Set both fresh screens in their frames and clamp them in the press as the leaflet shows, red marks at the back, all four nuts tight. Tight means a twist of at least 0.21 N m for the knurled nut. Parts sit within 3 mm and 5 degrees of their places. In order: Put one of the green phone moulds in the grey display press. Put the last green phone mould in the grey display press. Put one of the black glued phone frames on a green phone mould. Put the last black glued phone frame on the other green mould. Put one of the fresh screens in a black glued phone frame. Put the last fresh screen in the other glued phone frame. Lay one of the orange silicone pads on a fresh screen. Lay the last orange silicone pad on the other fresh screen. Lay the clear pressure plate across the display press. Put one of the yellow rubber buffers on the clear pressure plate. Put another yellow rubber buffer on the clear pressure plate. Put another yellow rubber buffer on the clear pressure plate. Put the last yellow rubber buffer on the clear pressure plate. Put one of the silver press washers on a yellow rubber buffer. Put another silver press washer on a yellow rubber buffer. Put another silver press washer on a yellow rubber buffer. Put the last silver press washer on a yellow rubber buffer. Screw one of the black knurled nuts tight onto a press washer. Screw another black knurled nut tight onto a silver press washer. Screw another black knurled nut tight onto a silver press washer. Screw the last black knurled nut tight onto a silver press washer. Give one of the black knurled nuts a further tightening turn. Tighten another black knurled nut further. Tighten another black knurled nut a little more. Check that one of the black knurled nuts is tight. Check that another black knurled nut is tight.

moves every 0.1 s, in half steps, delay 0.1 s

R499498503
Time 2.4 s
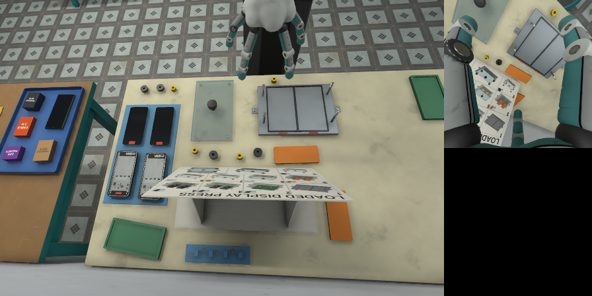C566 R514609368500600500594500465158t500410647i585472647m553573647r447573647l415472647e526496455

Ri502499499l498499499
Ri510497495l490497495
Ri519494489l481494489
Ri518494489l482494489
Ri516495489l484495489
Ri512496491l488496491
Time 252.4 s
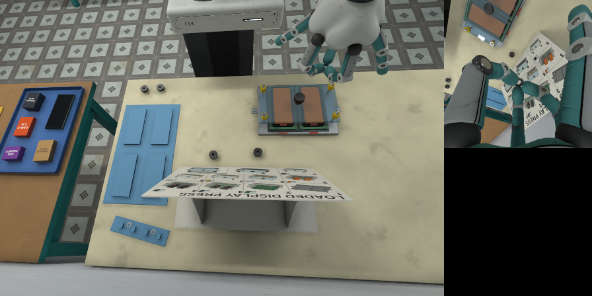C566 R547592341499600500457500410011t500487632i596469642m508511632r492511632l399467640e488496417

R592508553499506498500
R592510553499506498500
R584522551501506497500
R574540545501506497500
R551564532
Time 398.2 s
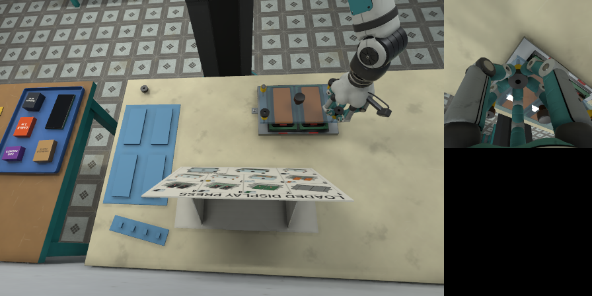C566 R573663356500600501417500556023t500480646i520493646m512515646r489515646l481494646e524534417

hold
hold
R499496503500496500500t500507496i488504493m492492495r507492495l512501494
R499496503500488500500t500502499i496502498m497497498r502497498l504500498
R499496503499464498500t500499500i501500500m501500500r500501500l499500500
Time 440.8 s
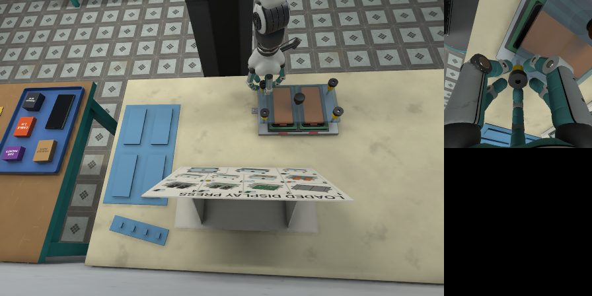C566 R518663385500600500473500404037t500473647i525491647m516521647r484522646l475492646e498510428

R499498503500398500500
R499498503500398500500
R499498503500396500500
R498498501500396500500
R498498501500398500500
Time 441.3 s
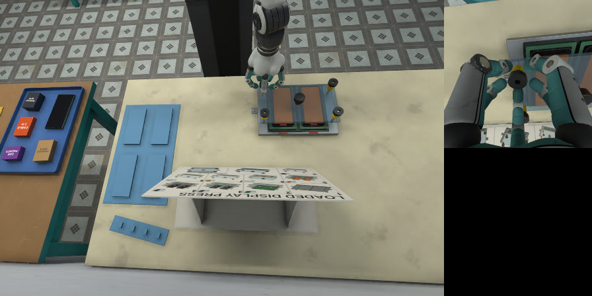C566 R518663385500600500565500424038t500473647i525491647m516521647r484522646l474492646e499510428

R496498502500398500500
R497498504500398500500
R499498503500398500500
R498498501500396500500
R498498501500396500500
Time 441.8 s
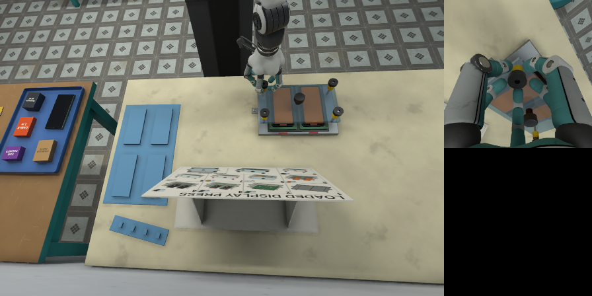C566 R518663385500600500599500510038t500473647i525491647m516521647r484522646l474492646e499510428

R498498501499398498500
R499498503499398498500
R497498504500398500500
R496498502498398501500
R498498501500396500500
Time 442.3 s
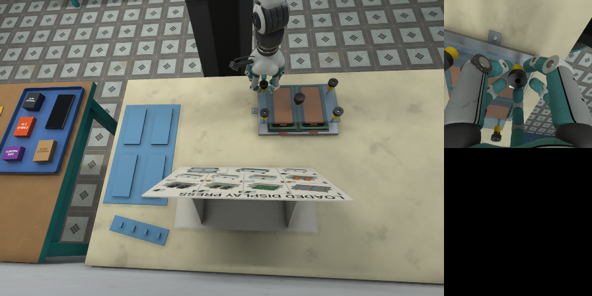C566 R518663385500600500539500592038t500473647i525491647m516521647r484522646l474492646e498510428

R499498503500396500500
R498498501499420498500
R496498502499462498500
hold
hold
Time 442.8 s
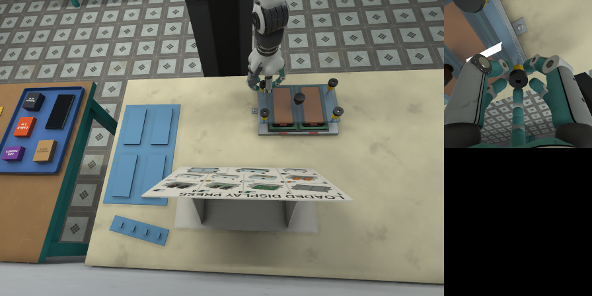C566 R518663385501600500483500599038t500473647i525491647m516521647r484522646l474492646e498510428

hold
Rt500504500i496502500m498497500r502497500l503501500
Rt500506500i494502500m497496500r503496500l506502500
Rl504501500
Rt500506500i494502499m497496500r503496500l504501500
Rt500502500i499501499m497496500r503496500l504501500
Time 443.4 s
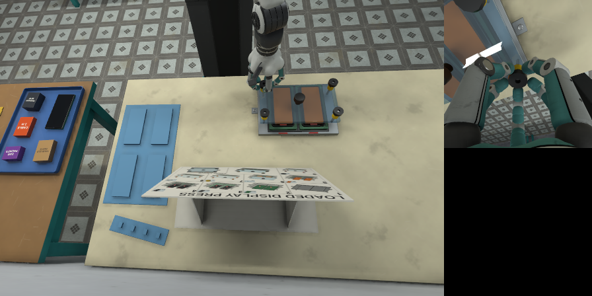C566 R518663385501600500484500599028t500478647i521493647m513518647r487518646l479493646e498510428

R499498503t500500499l504501500
R499498503500508500500t500505497i492502496m497495497r504495497l505502497
R498498501500524500500t500510495i486504493m494492494r506491494l509503494
R498498501500550500500i485505493m493492493l510503494
R498498501500578500500
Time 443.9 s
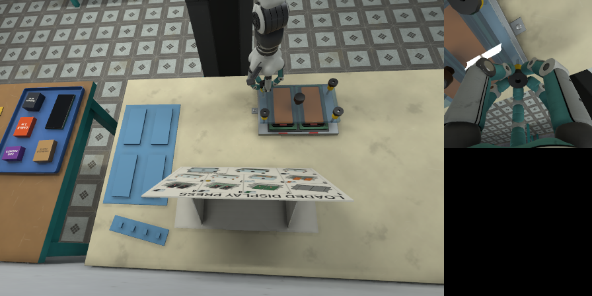C566 R518663385500600500497500600024t500480646i520493647m512515646r489516646l481494646e498510428

R499498503500594500500t500509496m492492494r506491494l511502495
R499496503500600500500t500510495i485505493m492490494r507489493l512502494
R499496503500602500500t500512494i483505490m490488492r509487491l515502492
R499498503500602500500
R499498503500600500500
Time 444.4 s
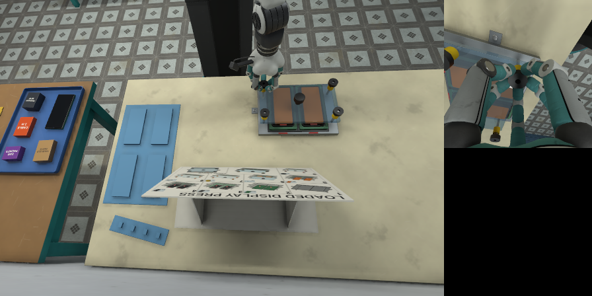C566 R518663385500600500576500565023t500481646i519494647m512515646r488516646l481494646e499510428

R498496501500600500500i483505491m491489492r509488492
R498496501500602500500
R498496501500602500500
R498498501499602498500
R499498503499602498500
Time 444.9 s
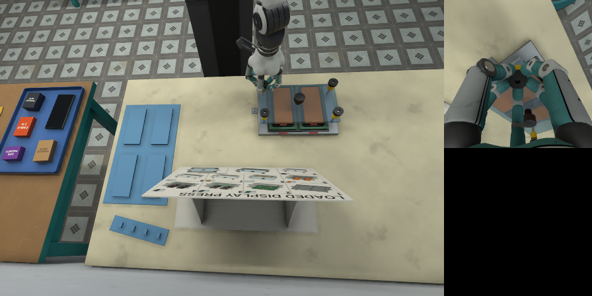C566 R518663385499600500597501475023t500481646i519494646m511515646r488516646l481494646e499510428

R499496503500604500500
R499496503500606500500
R499498503500606500500
R499498503499606498500
R498496501499606498500
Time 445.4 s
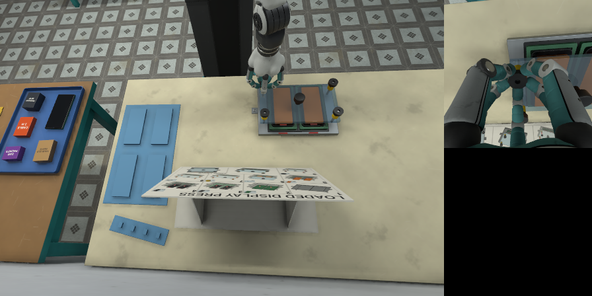C566 R518663385499600500532501405023t500481646i519494646m511515646r488516646l481494646e499510428

R499496503500608500500
R499498503500608500500
R499498503500606500500m492489493r511488491l516501492
R499496503500606500500
R499498503500606500500
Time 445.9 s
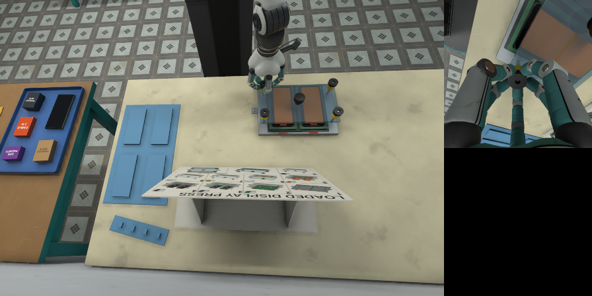C566 R518663385500600501437500422023t500481646i519494646m511516646r488516646l481494646e499510428

R499498503500606500500
R499496503498606501500
R499498503498606501500
R499498503499606498500
R499498503499606498500
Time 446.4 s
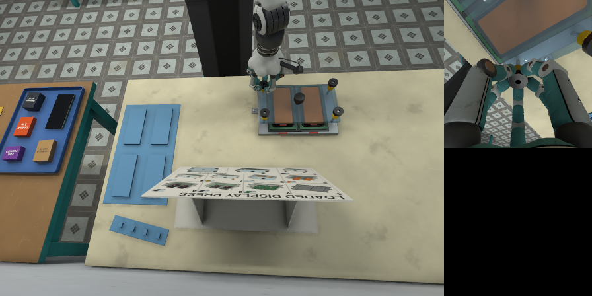C566 R518663385500600500401500512023t500481646i519494647m512516646r489516646l481494646e498510428

R499498503500604500500
R499498503500598500500
R499498503500562500500
R499496503500522500500
R499498503500504500500
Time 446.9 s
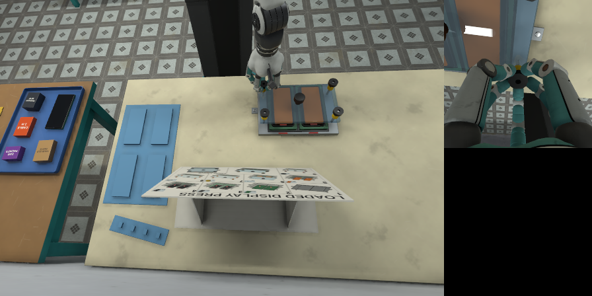C566 R518663385500600500437500578023t500481646i519494647m512516646r489516646l481494646e498510428

hold
Rt500509495i486503493m492491494r508490493l512500494
R499498503500496500500t500504499i495501498m497496498r503496498l505500498
R499496503500490500500t500499500i501500500m500501500r500501500l499500500
R499498503500466500500
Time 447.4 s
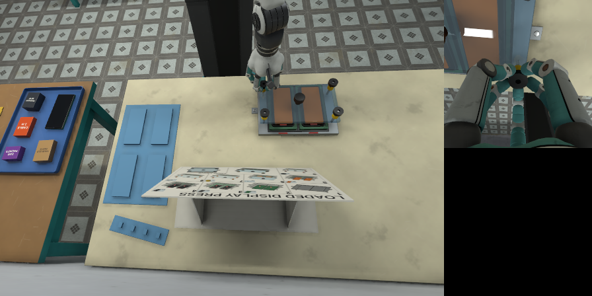C566 R518663385500600500433500574026t500480647i521494647m513517647r488517646l480494646e499510428

R499498503500438500500m500500499r500501500l499500500
R498498501500418500500t500499500i500499500m501500500r500501500
R498498501500404500500t500497500i502499500m502501500r499502500l498499500
R498498501500398500500t500494499i505498499m504504499r497505499l495498500
R498498501500396500500t500494500m504505500r497504500
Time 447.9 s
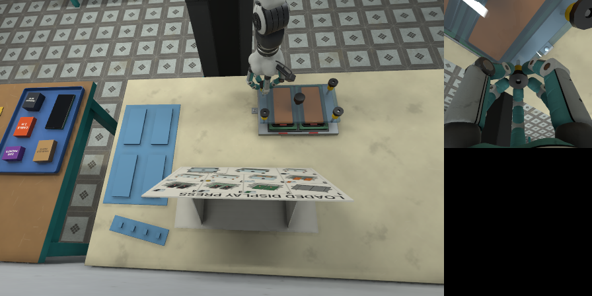C566 R518663385500600500400500499034t500475646i524493647m515520646r486521646l477493646e499510428

R497498504502398499500t500496500i503499500m502504500r498502500
R497498504502398499500m500501501l498499501
R498498501500396500500
R498500501500396500500
R499500503500398500500
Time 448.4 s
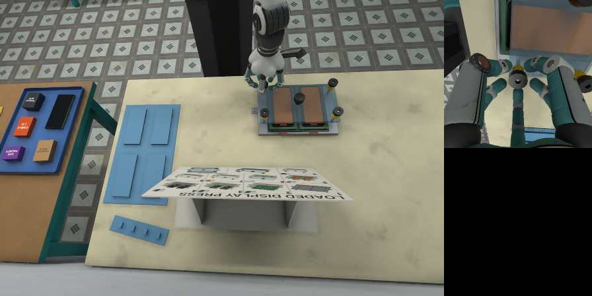C566 R518663385500600501445500417038t500473647i526492647m516522647r484522646l474492647e499510428

R497498504500398500500
R496498502500398500500
R498498501499398498500
R498498501499396498500
R499498503500396500500
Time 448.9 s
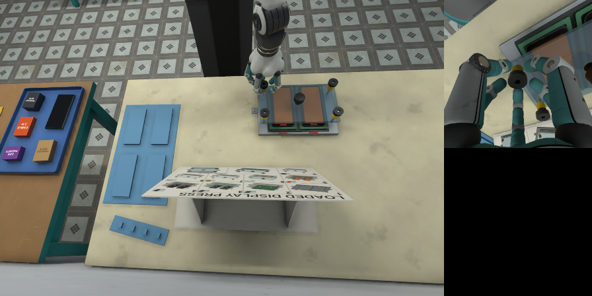C566 R518663385500600500529500404038t500473647i526492647m516522647r484522646l474492647e499510428

R499498503500398500500
R498498501500398500500
R496498502500398500500
R496498502500396500500
R499498503500396500500
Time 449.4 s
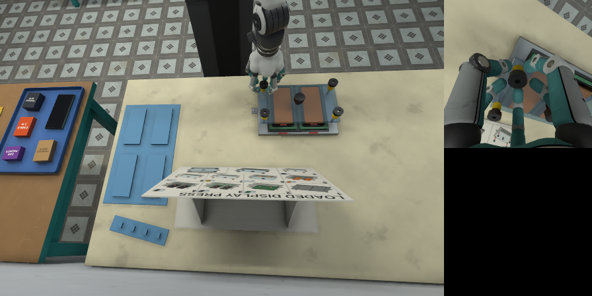C566 R518663385500600500595500470038t500473647i526492647m516522647r484522646l474492647e499510428

R499498503500398500500
R498498501498398501500
R498498501500398500500
R499498503500396500500
R496498502499396498500
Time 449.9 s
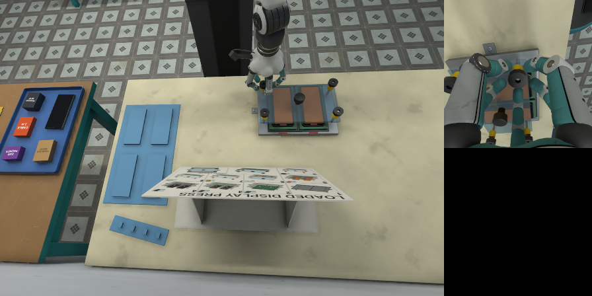C566 R518663385500600500578500562038t500473647i526492647m516522647r484522646l474492647e499510428

R496498502499398498500
R498498501500398500500
R499498503500396500500
R499498503500402500500
R496498502500438500500
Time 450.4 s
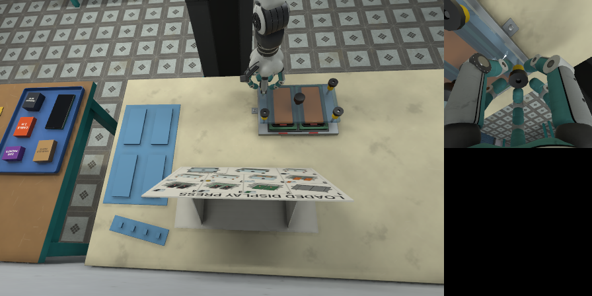C566 R518663385500600500494500600038t500473647i526492647m516522647r484522646l474492647e499510428

R498498501500476500500
hold
hold
Rt500501500i498500500m499499500l502500500
R497498504t500505500i495501500m497496500r502497501l505501500
Rt500506500i495501500r504494501l505502500
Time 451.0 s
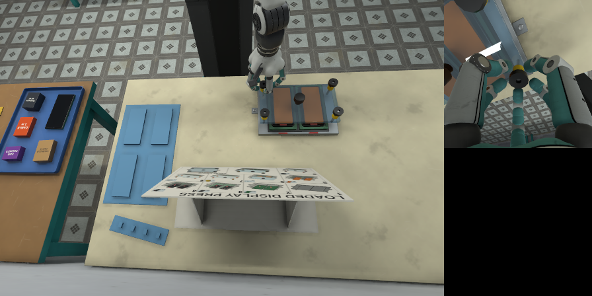C566 R518663385500600500483500599036t500474647i525492647m515521647r485521646l476492647e499510428

R496498502i494502500m497496500r502496500l505502500
Rt500505500i494502500m497495500r503495500l505502500
Rt500501500i497501499m499498499r502498499l502501499
Rt500504498i494502496m496495497r505494497l506502497
Rt500506496i489503493m494492494r507491494l511503494
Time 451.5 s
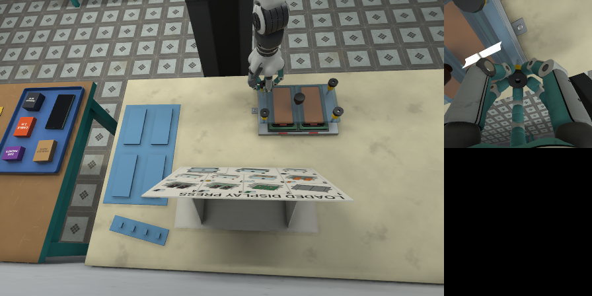C566 R518663385500600500484500599025t500479646i520493647m512516646r488516647l480494647e498510428

R499498503499502498500t500508496i488504493m493491494r508490493l512503493
R499498503499514498500
R498496501500532500500r507491494l511503494
R498496501500560500500
R498498501500586500500t500506497m494493495r506491495l510502495
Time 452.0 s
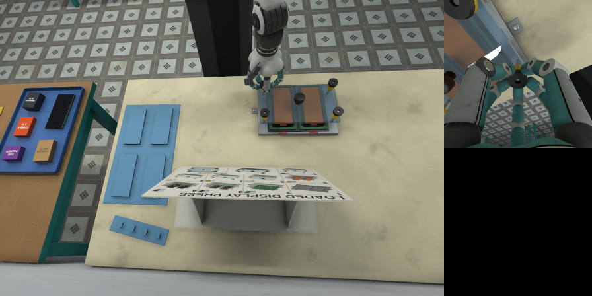C566 R518664385500600500509500600023t500480646i520493646m512515646r489516646l481495646e498510428

R496496502500598500500t500507497i488504494m493492495l511502495
R497496504500602500500t500508495i486505492m492491493r507489493l513502493
R497498504500602500500t500510495i485505492m491489493r509487492l515503492
R498498501500600500500r509487491
R498496501500600500500i485505492l516503492
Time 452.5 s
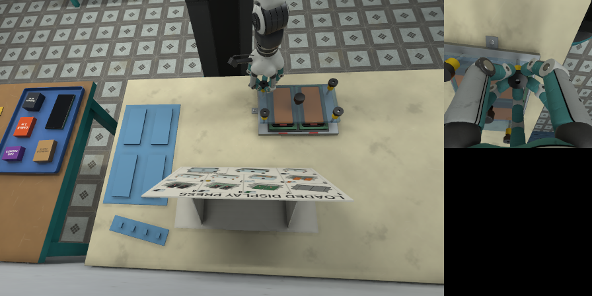C566 R518664385500600500586500551023t500480646i519494646m511515646r488516646l481494646e499510428

R496496502500602500500
R496496502500602500500
R497496504500602500500
R497496504500602500500
R497496504500604500500
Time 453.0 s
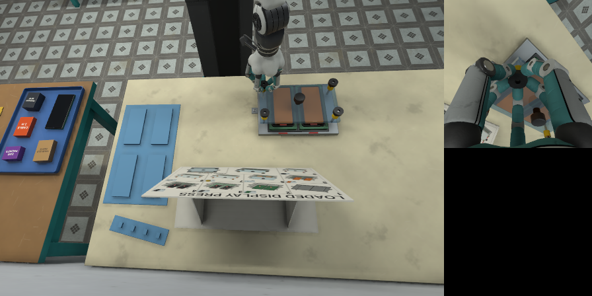C566 R518664385500600500591500459023t500480646i519494646m512515646r488516646l481494646e499510428

R497498504500606500500
R497498504500606500500
R497496504500606500500
R497496504502606499500
R497498504500606500500i485504492r510487492l516502492
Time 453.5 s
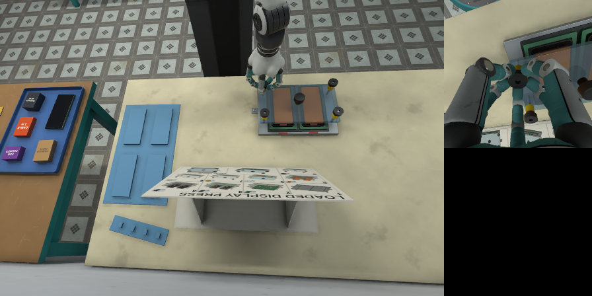C566 R518664385499600500514500401023t500480646i519494646m512515646r488516646l481494646e499510428

R497498504500606500500
R497496504499606498500
R497498504499606498500
R497498504500606500500
R499498503500606500500
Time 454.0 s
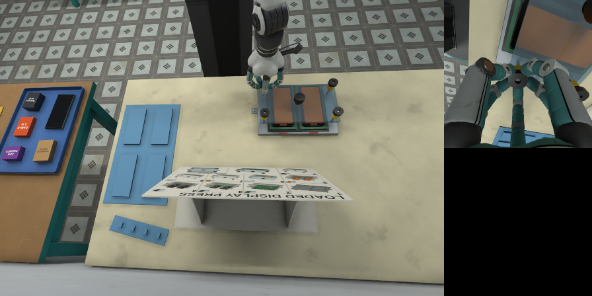C566 R518664385500600500424500435023t500480646i520494646m512515646r489515646l481494646e499510428

R499498503500606500500m490490493l515501492
R499498503500608500500
R499498503500608500500
R499498503499606498500
R499498503499604498500
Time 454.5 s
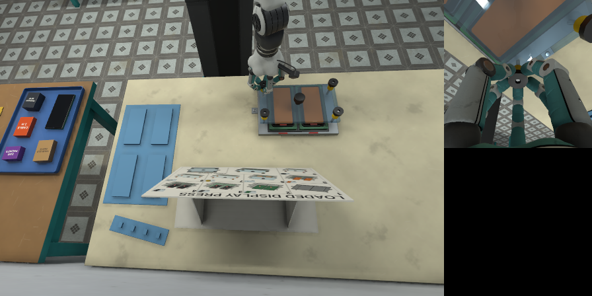C566 R518664385501600500408500539023t500480646i520494646m512515646r489515646l481494646e499510428

R499498503500602500500
R498498501500586500500
R498498501500546500500
R498496501500514500500
Rt500507496i489503494m493494495r507491494l511499494
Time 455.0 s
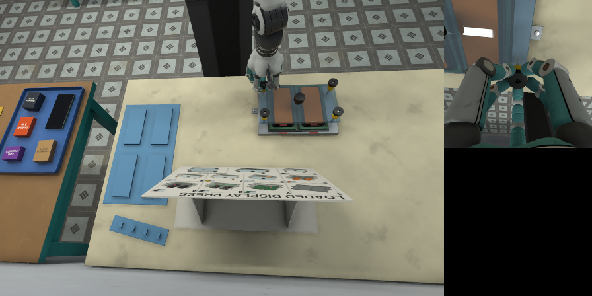C566 R518664385500600500437500578023t500480646i520494646m512515646r489515646l481494646e498510428

Ri489503495m493495496r507492494l511499495
hold
hold
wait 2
R499496503500496500500t500504498i493501497m496496498r504495497l507500497
R499496503500490500500t500501500i499500500m499499500r501499500l501500500
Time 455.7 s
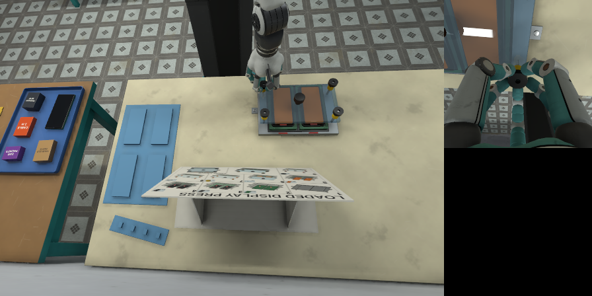C566 R518664385500600500437500578023t500480646i520493646m511516646r488516646l481493646e499510428

R498496501500466500500t500499500i501500500m500501500r500501500l499500500
R498496501500438500500r500501500
R499498503499416498500t500499499i501499499m501501499r500501499l499500499
R499498503499402498500
R496498502500398500500t500496500i504498500m503502499r499503499l496499500
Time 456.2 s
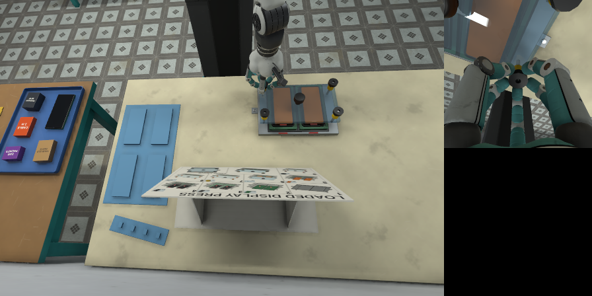C566 R518663385500600500407500536028t500478646i521493646m512518646r487517646l480493646e498510428

R498498501500398500500t500497500i503499500
R498498501500396500500i503499500m503502500l497499500
R498498501500396500500t500499501m502502501r498502501
R497498504500398500500t500499501r499502501l498499500
R497498504500398500500t500499501
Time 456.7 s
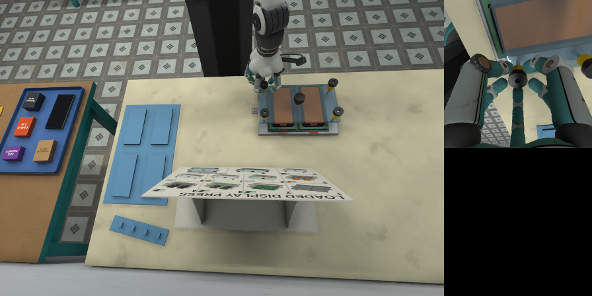C566 R518663385500600500424500435036t500474646i525492646m515521646r485521646l476492646e499510428

R498498501500398500500t500499500
R498498501500398500500m500501500
R499498503500398500500r499501500
R499498503500396500500
R498498501500396500500
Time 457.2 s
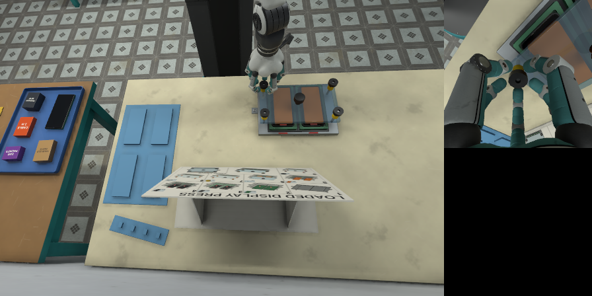C566 R518663385499600500501500400037t500473646i525492646m516522646r484522647l474491646e499510428

R496500502500398500500
R496500502500398500500
R499498503500398500500
R499498503500398500500
R498498501500396500500
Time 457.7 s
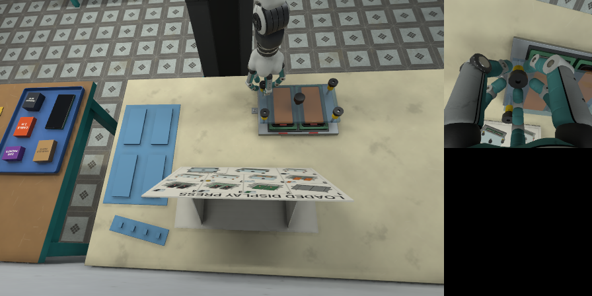C566 R518663385500600500583500445038t500473646i525492646m516522646r484522647l474491646e499510428

R496498502500396500500
R498498501500398500500
R499498503500398500500
R499498503500398500500
R497498504500398500500
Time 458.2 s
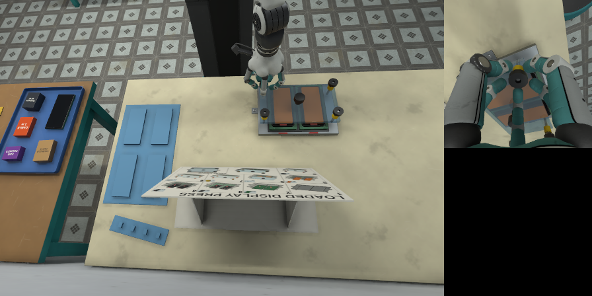C566 R518663385500600500592500538038t500473646i525492646m516522646r484522647l474491646e499510428

R496498502500398500500
R498498501500396500500
R498498501500396500500
R499498503499398498500
R499498503499406498500
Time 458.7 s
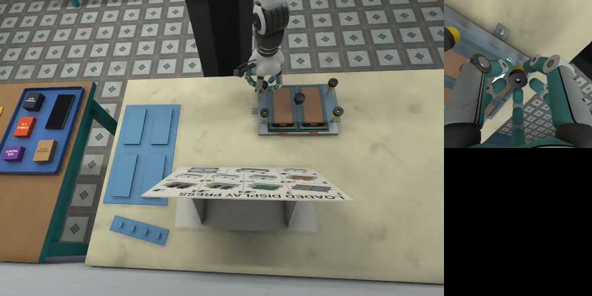C566 R518663385500600500520500598038t500473646i525492646m516522646r484522647l474491646e498510428

R496498502500440500500
hold
hold
hold
hold
hold
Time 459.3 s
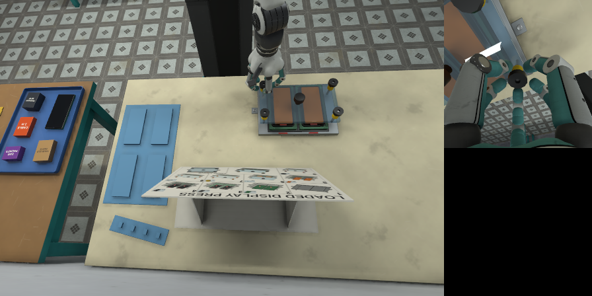C566 R518663385500600500485500599038t500473646i525492646m516522646r484522647l474491646e498510428

R499500503
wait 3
Rt500503500i498501500m498498500r502497500l502501500
Rt500507500i494502500m496495500r504495500l506502500
Rt500510500i491503500m495492500r506492500l509503500
Rt500505500i494502500m498496500r503496500l509503500
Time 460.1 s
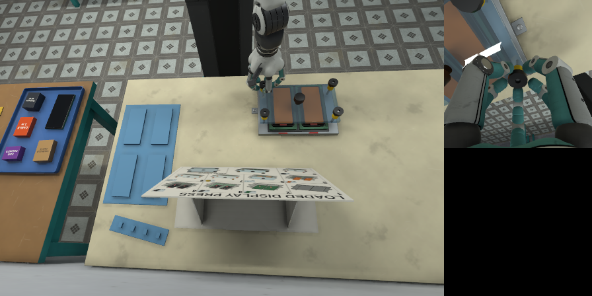C566 R518664385500600500485500599028t500479647i521493647m513518647r487518647l479493646e499510428

Rt500499500i501500500m497496500r503496500l504502500
Rt500506497i493502497m496494497r505493496l505502497
Rt500516492i480506488m488484489r512483488l517506489
Rt500520489i475508484m486480484r515480484l523508484
R498498501500510500500m486481485l522507486
R498498501500532500500l522506486
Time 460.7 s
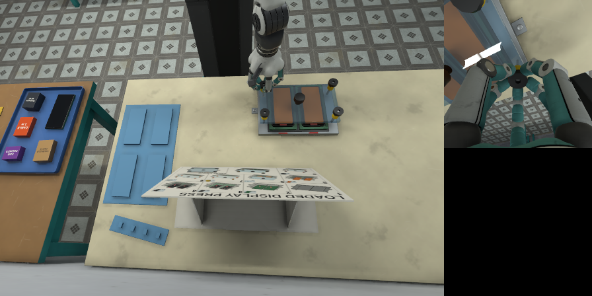C566 R518664385500600500488500599022t500481646i518493646m511515646r488515646l482495646e499510428

R496498502500558500500i477509485m486480484r516480484l523506485
R497498504500584500500t500519489i476510485m485480484
R497498504498598501500t500520488i474511483m484478482r517478482l526506483
R497498504498602501500t500523486i472512480m482476480r519476479l528506480
R497498504500602500500t500524485i470512478m481475478r520474477l530507478
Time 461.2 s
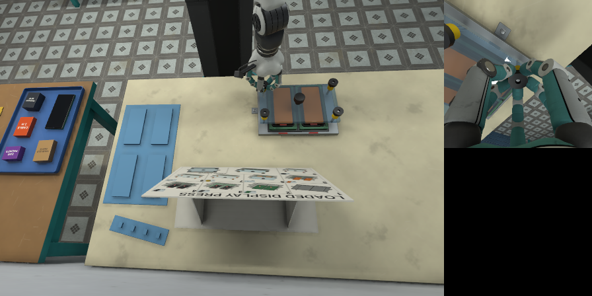C566 R518664385500600499560501580022t500481646i518493646m511515646r488515646l482495646e499510428

R496498502500602500500
R497498504500602500500
R499498503500602500500i471512478l530506478
R499498503500604500500
R499498503500604500500
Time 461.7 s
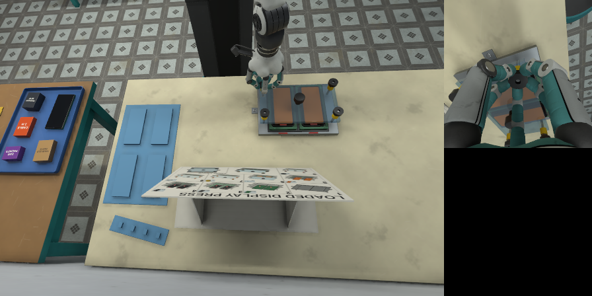C566 R518664385499600500600501505022t500481646i518493646m511515646r488515646l482495645e499511428

R497498504499602498500
R497498504499602498500
R499498503500604500500
R499498503500604500500
R499498503500602500500i471513478m481474477r521475477l531505478
